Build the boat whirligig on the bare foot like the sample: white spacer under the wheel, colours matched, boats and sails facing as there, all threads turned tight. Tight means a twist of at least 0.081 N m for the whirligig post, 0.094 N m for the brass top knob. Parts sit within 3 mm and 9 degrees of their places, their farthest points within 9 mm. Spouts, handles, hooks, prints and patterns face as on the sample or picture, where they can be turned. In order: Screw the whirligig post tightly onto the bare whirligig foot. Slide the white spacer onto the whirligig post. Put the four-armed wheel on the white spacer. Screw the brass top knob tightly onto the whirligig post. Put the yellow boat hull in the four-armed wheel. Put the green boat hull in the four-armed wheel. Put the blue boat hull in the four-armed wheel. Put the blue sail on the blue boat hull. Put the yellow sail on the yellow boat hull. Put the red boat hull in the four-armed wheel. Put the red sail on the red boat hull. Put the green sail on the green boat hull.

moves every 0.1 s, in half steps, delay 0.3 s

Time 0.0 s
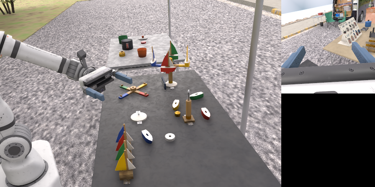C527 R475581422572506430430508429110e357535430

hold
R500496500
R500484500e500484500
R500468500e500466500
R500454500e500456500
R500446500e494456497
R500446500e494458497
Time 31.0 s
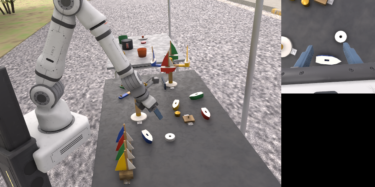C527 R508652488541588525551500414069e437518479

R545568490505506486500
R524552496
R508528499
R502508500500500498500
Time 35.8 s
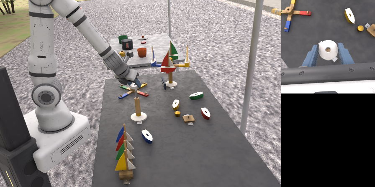C527 R484630531534579551584499445046e410509488

R501510506
R502512502
R500514500
R498516500
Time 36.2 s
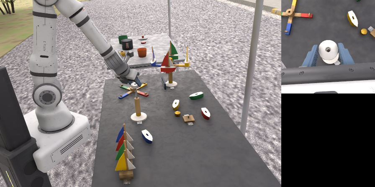C527 R484632537535578551584499445046e413510490

R500516500
R500522500
R500530500
R500538500
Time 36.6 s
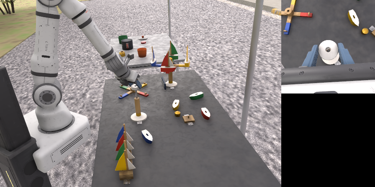C527 R484635537535578552584499445046e416511491

R500542500
R500542500
R500534500
R500524498
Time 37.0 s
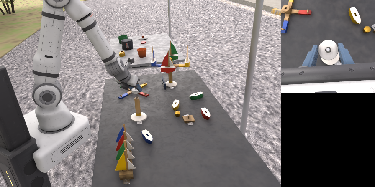C527 R484641537535578552584499445046e423513493

R500514500
R500508500
hold
hold
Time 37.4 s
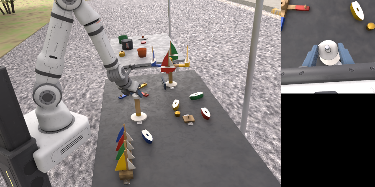C527 R484649537535578552584499445046e431516496

R500500500498500500519
hold
hold
R500500500
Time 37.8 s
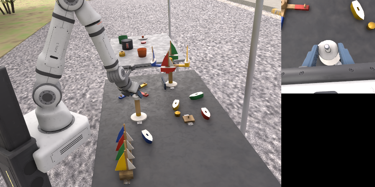C527 R484649537535578552584499445046e432517496

hold
hold
R500490500
R500472498
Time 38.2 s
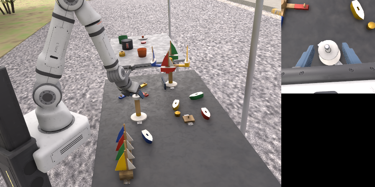C527 R484650537535579551584499445065e432517497

R500448502
R499424512
R496428538500494500497
R491460573500484500500
R489496605502476500500
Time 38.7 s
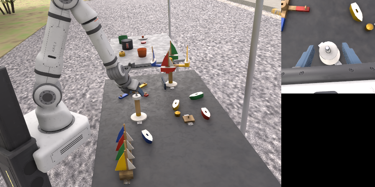C527 R484644537535579551584499445065e426514495

R488518617502468500500
R486526617502464500500
R487530613502462500500
R487534611504462500500
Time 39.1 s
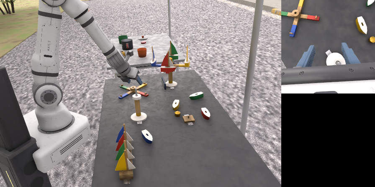C527 R483635551530579554589498454062e418512496

R485538611504462500500
R485542609502464500500
R485544609502464500500
R487546607504462500500
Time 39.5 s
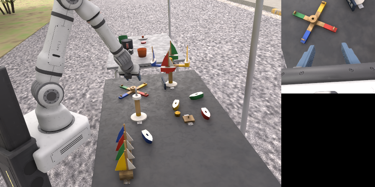C527 R480641575515578561598499478062e428518509

R488550603504462500500
R488556599502466500500
R489560593502470500500
R490558577502476500500
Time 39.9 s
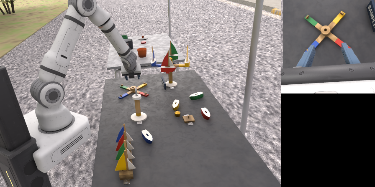C527 R477650597498577563600499504062e437529524

R493552550502486500500
R497536526
R499518508
hold
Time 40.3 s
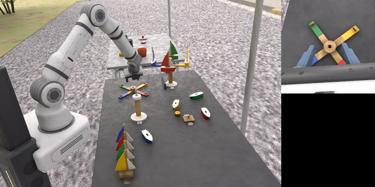C527 R475662616484577562596499526062e444543539

hold
R500498500
R500506500
R502520500
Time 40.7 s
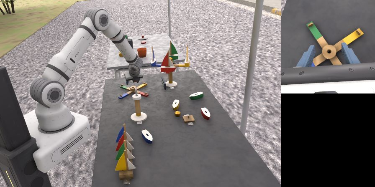C527 R474667620483577562596499528062e446548542

R502534500
R502540500
R500538500500500500489
R500530500
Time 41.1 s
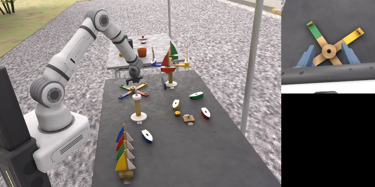C527 R475669620483577562596499528062e446549543

R500520500500500500460
R500510500500500500460
R500504498500500500460
R498504498500500500490
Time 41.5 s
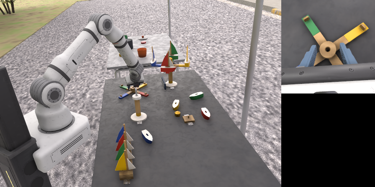C527 R475676620483577562596499528051e449554546

R498504498500500500490
R498504500500500500490
R498496498
R498480496
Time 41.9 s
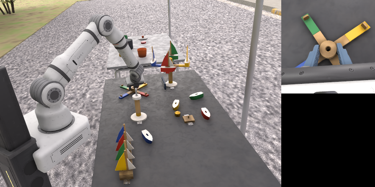C527 R475677620483577562596499528040e449555546

R504458484500502500500
R508436463500506500500
R510424441500512500500
R513424427500518500500
R514428421500522500500
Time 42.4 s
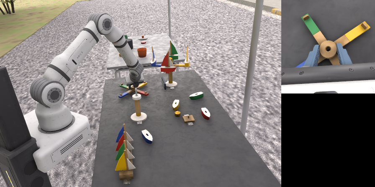C527 R475673619483577562596499528040e448552544

R516432417500522500500
R517434415500522500500
R517436413500522502500
R517438411500524502500
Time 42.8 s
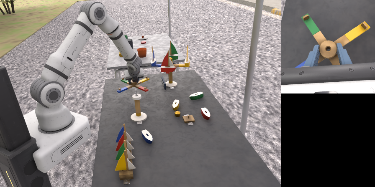C527 R478658605491576564599498516040e443537532

R517440411500524500500
R517442409498524500500
R519444409498522500500
R519446407500522500500
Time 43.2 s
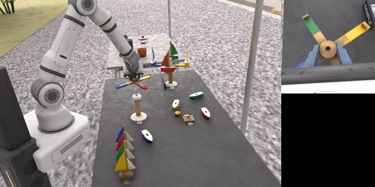C527 R481645587501576565600499500040e436524517

R520448405500524500500
R518454403500522500500
R518462405500518500500
R516478417500514500500
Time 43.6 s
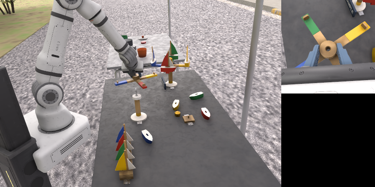C527 R485633568512576563599499483040e427516503

R512498441
R505510466
hold
R502502498
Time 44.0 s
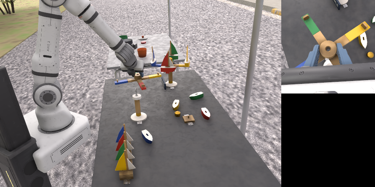C527 R488625548520576562595499470040e418511492

hold
hold
R493500489
R486500479
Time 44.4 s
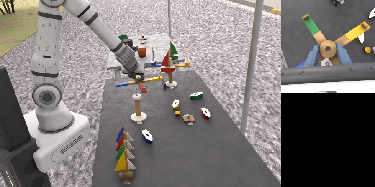C527 R489627544521576561595499469040e419511491

R481502470
R481506470
R484508476
R488510483
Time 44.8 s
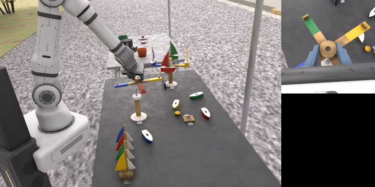C527 R488627542521576561595499469040e418511490

R493510491
R498512498
R500514500
R500514500
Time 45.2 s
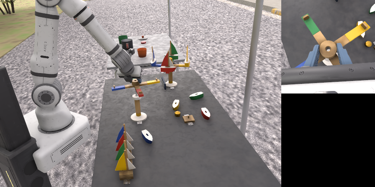C527 R484629537521576561595499469040e416510489

R500516500
R500518500
R500526500
R500532500
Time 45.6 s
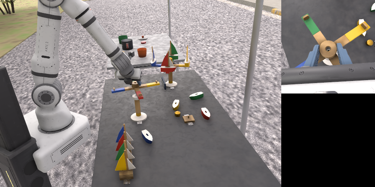C527 R484632537521576561595499469040e419511489

R500534500
R500532500
R500524500
R500514500
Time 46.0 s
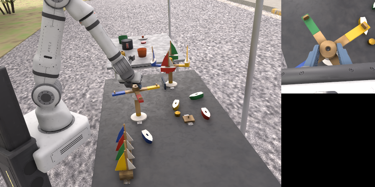C527 R484637537521576561595499469040e424513490

hold
hold
R500500500
hold
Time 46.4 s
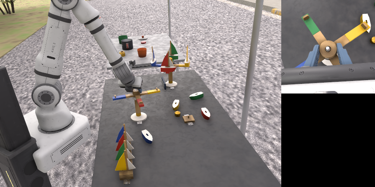C527 R484642537521576561595499469040e429515492

R500500500500500500519
hold
hold
hold
hold
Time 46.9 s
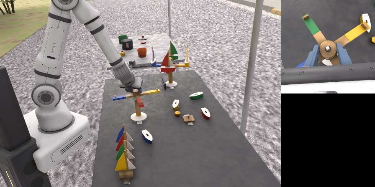C527 R484642537521576561595499469041e430515492

hold
R500496500
R500480500
R502462498500498500495
R512452483498486500500
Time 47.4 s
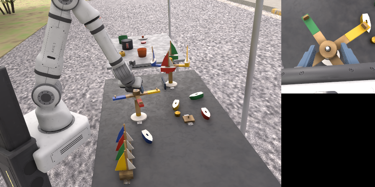C527 R484642537521576561595499469059e430515492

R525454466494468499500
R534476457488444501500
R534502457484424500500
R534518459482414500500
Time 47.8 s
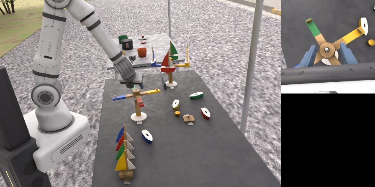C527 R485635535517577562597498476054e424513490

R534522461482412496500
R536522465482412494500
R537524472485412490500
R541526476487412489500
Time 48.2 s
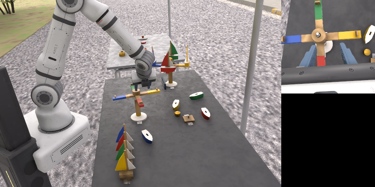C527 R493635526485584553596498529054e435517488

R542528478489412487500
R546528483491412485500
R548530487494412483500
R547530493496412483500
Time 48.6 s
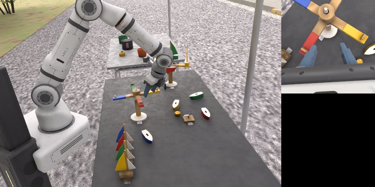C527 R501640520465590527559499581054e449526492

R549532497498412482500
R550532503502412482500
R550532507504412482500
R547532511506412484500
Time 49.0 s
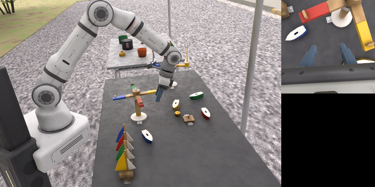C527 R511646517467594500499499600054e457534499

R547532517510412485500
R546532521513412487500
R544532524513412487500
R541532528515412489500
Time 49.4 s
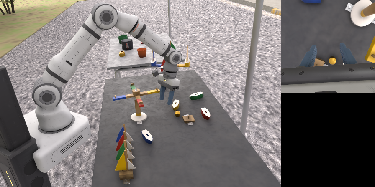C527 R521653519483598487439500580054e460538505

R537534532517414494500
R537538534516416498500
R535542536514424497500
R527542531510446499500
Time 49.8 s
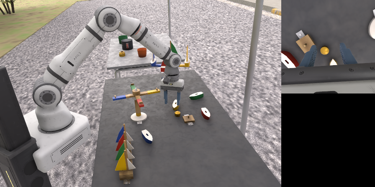C527 R530660525498600491404501528054e463541507

R518538522506470501500
R509524511
hold
hold
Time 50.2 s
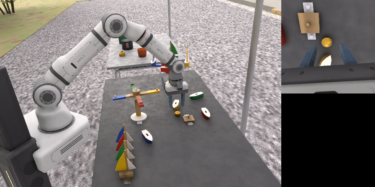C527 R537668531501600499402500482054e468548509

hold
R500514500
R500530500
R498542500
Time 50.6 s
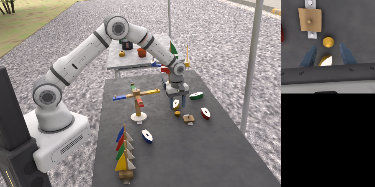C527 R537670532501600500402501479054e470551510

R498542500500500500488
R500534500
R500524500500500500460
R500514500500500498460
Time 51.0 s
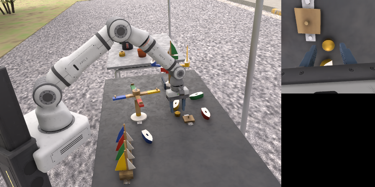C527 R537677532501600500402501480054e471554511

R500508500500500498460
hold
hold
hold
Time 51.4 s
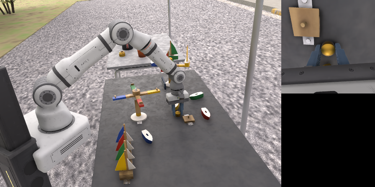C527 R537681532501600500402501480032e473557511

R498500498
R496484496
R493464491500496500500
R476440476500480500500
R458426462500462502500
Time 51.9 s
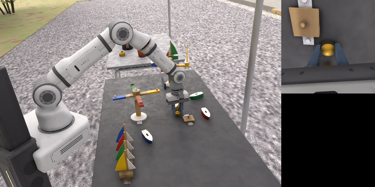C527 R537681532501600500402501480031e473557511

R444418456500446500500
R438420458500438500500
R433424463500432500500
R431424471500430502500
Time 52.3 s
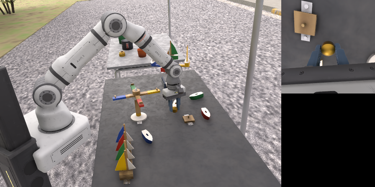C527 R531669526501600500408501462031e468547508

R425424482498430502500
R422426492498430502500
R421428504500430500500
R422430514500432500500
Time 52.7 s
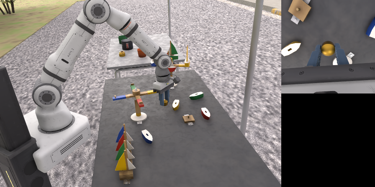C527 R517653520501600500436501423031e454531502

R421432528500432502500
R422438540500432502500
R426450553500438502500
R434464560500446500500
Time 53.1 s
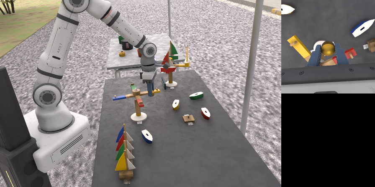C527 R501638521502600500481500402031e436519498

R450486553500466500500
R470504539500484500500
R488510519
hold
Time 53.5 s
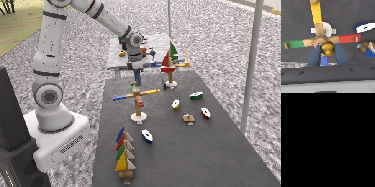C527 R486629532502600500523499403031e421513498

R500500500
hold
R500502502
R500514502500500502500
